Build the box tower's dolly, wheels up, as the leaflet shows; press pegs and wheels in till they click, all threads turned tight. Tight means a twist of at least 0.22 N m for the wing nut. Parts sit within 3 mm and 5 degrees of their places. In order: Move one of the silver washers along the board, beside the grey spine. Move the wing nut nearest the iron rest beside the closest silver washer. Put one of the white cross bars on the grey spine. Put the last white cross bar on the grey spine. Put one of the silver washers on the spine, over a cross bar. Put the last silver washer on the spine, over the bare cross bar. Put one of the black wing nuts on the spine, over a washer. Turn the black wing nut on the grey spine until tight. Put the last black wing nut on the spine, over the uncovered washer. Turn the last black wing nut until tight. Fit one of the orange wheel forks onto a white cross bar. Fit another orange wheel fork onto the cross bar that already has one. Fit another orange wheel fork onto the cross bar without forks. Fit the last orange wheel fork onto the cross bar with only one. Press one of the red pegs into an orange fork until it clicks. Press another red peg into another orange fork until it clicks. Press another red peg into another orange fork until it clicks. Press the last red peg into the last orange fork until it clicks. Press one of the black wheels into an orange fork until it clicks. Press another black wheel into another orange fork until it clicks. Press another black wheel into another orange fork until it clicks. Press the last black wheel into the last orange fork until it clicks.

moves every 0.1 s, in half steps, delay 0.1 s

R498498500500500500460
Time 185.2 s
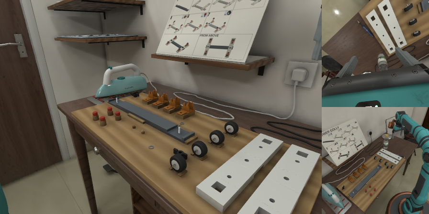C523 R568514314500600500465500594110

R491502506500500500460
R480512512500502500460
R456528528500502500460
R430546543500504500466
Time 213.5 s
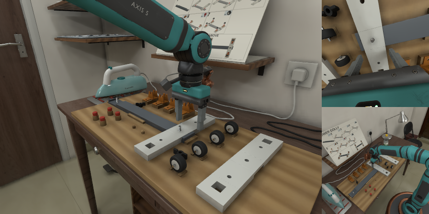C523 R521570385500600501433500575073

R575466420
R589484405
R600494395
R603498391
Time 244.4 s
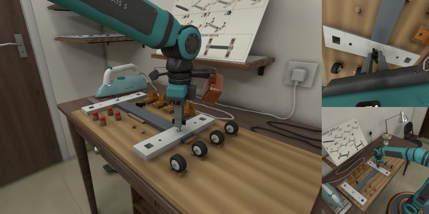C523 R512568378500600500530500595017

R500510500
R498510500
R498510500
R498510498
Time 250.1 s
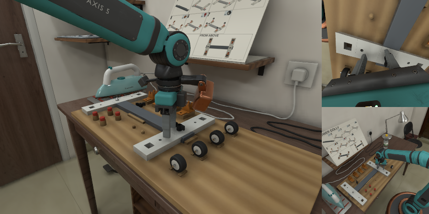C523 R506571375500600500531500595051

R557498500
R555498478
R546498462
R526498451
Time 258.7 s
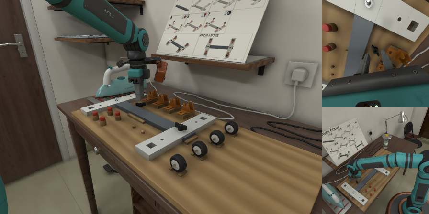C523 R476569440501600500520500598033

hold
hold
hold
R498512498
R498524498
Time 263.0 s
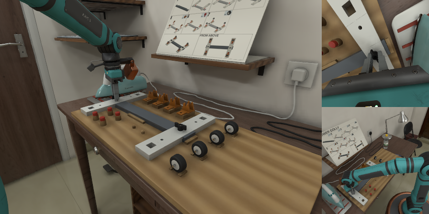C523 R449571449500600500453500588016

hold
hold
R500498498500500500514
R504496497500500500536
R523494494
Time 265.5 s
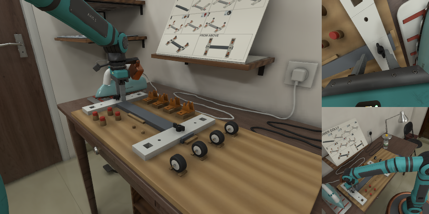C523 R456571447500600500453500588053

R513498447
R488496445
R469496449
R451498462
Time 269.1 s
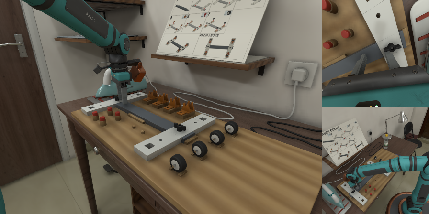C523 R456572439500600500453500588052

R439498488
R445498512
R458498530
R481498544
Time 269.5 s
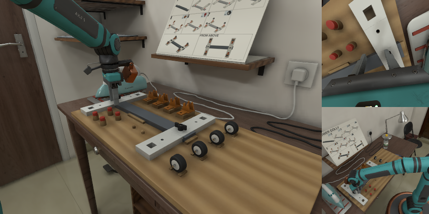C523 R449572438501600500453500588051

R497498551500500502509
R500500549
R499502543
R501502530502500500500
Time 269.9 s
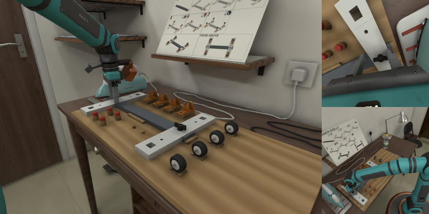C523 R447572447500600500453500588060

R509500517
R512498508
R511498502
hold
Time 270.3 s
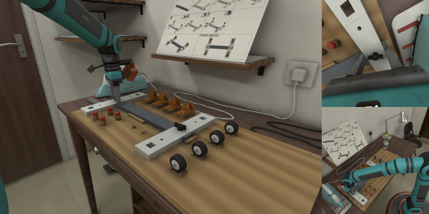C523 R449572449500600500453500588060

R502498500
hold
hold
R498498498500506500500
R497496496500512500500
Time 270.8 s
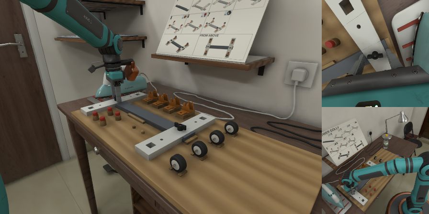C523 R449572450500600500453500588060

R495496497500518500500
R497496496500518500500
R497496496500514500500
hold
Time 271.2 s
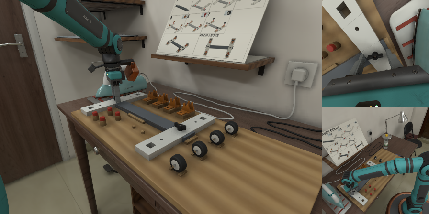C523 R449572449500600500461500592060

hold
R498498498500502500460
R498498498500500500460
R500498498500500500460
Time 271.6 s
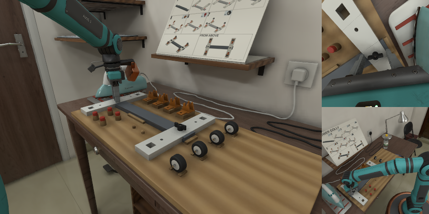C523 R449572449500600500463500593050

R500498498500500500460
R500498498500502500500
R500498498500514500500
R500498498500534500500
R498498498500570500500
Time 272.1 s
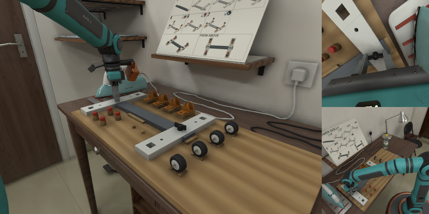C523 R449572449500600500466500594041

R498498498500606500500
R498498498500630500500
R500498498500640500500
R500498498500636500500
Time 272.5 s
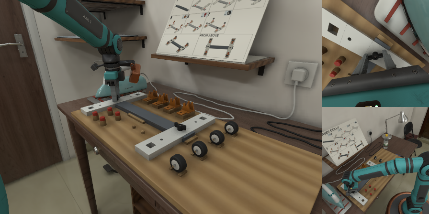C523 R449572449500600500510500599041

R500498498500624500500
R500498498500606500500
R500498498500590500500
R498498498500572500500
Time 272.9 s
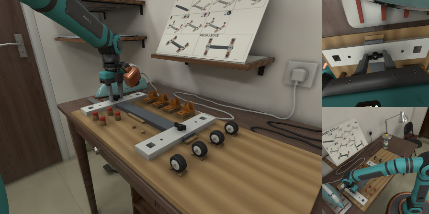C523 R449572449500600500575500566041

R498498498500556500500
R498498498500536500500
hold
hold
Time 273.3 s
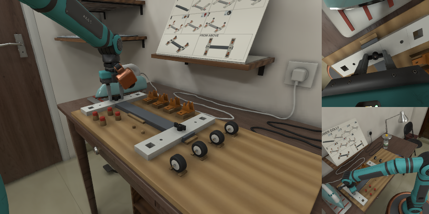C523 R449572449500600500589500545041

R500498498500498500500
hold
hold
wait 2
R500498498500498500513
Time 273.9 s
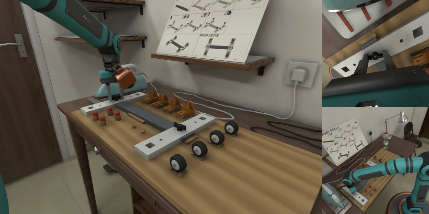C523 R449572449500600500590500543041

hold
hold
R498496498
R498492498
R498478498
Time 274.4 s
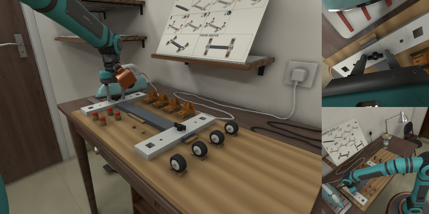C523 R449572449500600500590500543054

R501460496500496500500
R507438491502484500500
R514428485502466500460
R524438476500442500500
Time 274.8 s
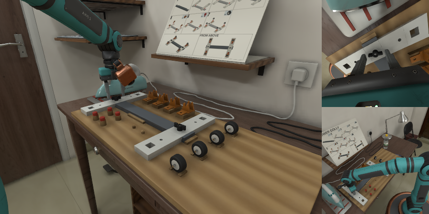C523 R449567449500600500588500547054

R535458468500420500500
R543478458500400500500
R547488455500388500500
R550492451500380500500
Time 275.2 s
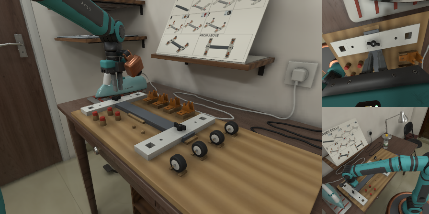C523 R454560444500600500561500579014

R550494451500378498500
R552494450502378498500
R553496452502378500500
R558496458500378500500
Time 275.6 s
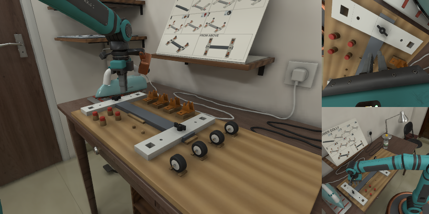C523 R462560437500600500500500600014

R563496463500378500500
R570494470500380498500
R577494474502380498500
R582494482500384500500
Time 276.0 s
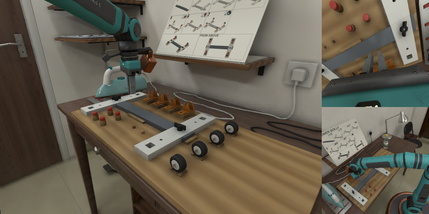C523 R471559432500600500446500584014

R587494487500386500500
R588494493500388500500
R590494494500388500500
R590496494500388498500
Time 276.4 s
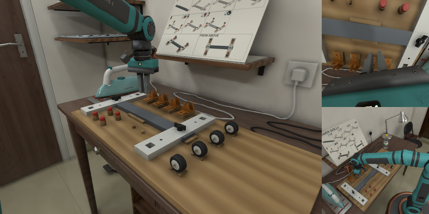C523 R486559430500600500405500530014

R590494494500388498500
R591496496502388498500
R588496495500392500500
R578496495500406500500
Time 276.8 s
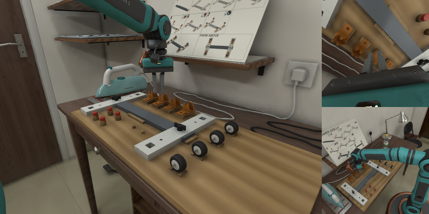C523 R500558429500600500404500471014

R562502495500422500500
R542512497500448500500
R524522498500468500500
R512524498
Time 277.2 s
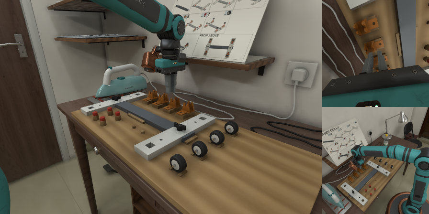C523 R509559429500600500422500438014

R504518497
hold
hold
hold
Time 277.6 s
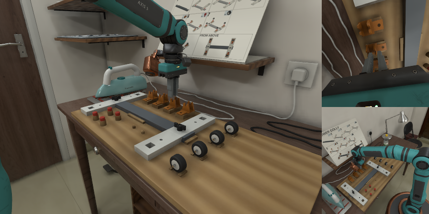C523 R510563429499600500426500433014

R500500498
R500510498
R500524498502500498500
R500534498
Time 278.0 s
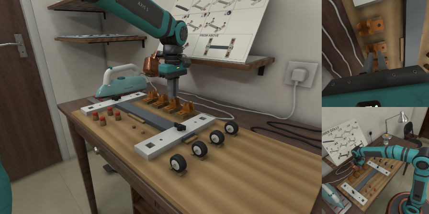C523 R511564429500600500426500433014

R500536498
R500528498500500500500
R500518498
R500508498
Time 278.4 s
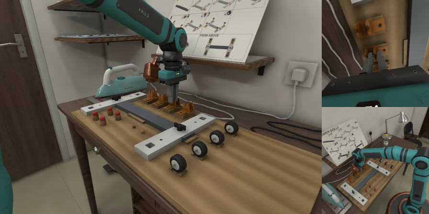C523 R511569429500600500426501433014

hold
hold
R498498498500500500486
hold
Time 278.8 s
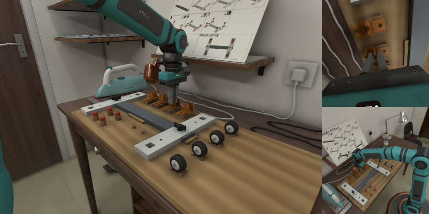C523 R511570429500600500426500433008

hold
R500498498
R500488498
R500472498
R501444496
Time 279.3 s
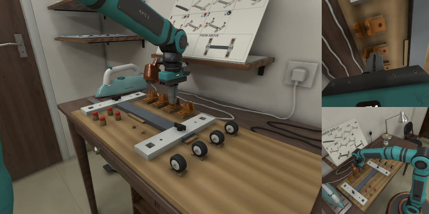C523 R511569429500600500426500433004

R503414491
R514406473
R530418450
R551444422
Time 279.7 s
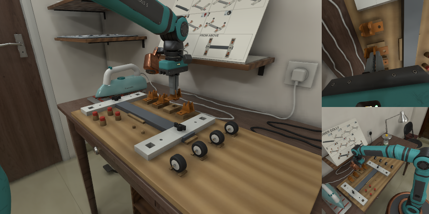C523 R512558427500600500426500433004

R568470399
R577486383
R580496376
R576514385
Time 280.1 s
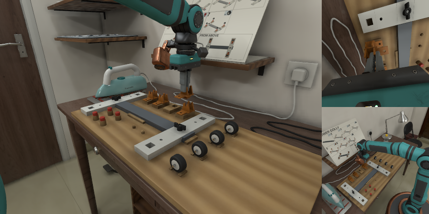C523 R523553410500600501426500433004

R564540404
R545556431
R525560459
R511552480
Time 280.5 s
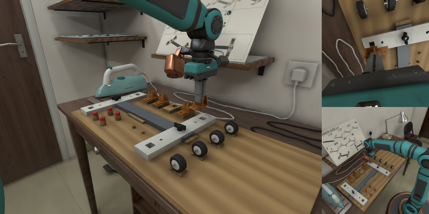C523 R532559398500600501426500433004

R505534491
R501520496
hold
hold
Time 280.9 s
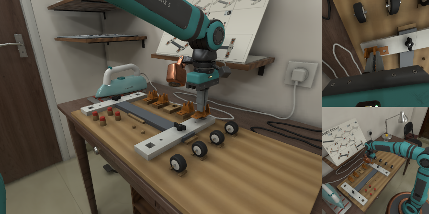C523 R533565397500600500426500433004

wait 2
R500500498
R500502498
R500506498502500500500
R500508498
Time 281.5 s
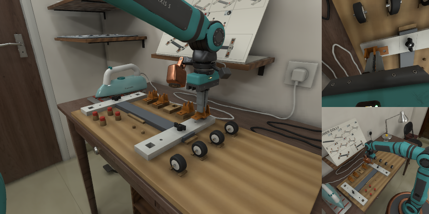C523 R533566397500600500426500433004

R498508498
R498510498
R498510498
R500510498
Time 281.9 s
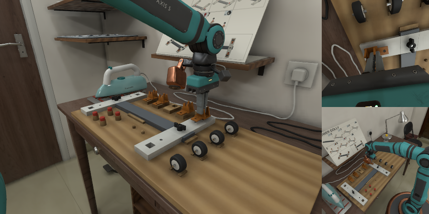C523 R533567397500600501426501433004

R500510498
R500508498
R498506498
hold
